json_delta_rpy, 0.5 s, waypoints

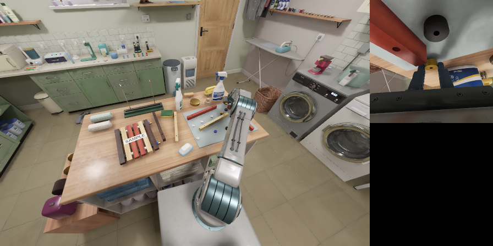R 754 -440 32, 58 -16 -80, 28 96 1, 25. Base. Head -14 48. Camera 1 130 726, 65 -16 -74, -24 -97 0

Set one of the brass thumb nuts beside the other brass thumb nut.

{"arm": {"position": {"x": -16.0, "y": 30.1, "z": 52.2}, "rotation": {"roll": -0.1, "pitch": 0.0, "yaw": 15.1}, "grip": 0.13}}
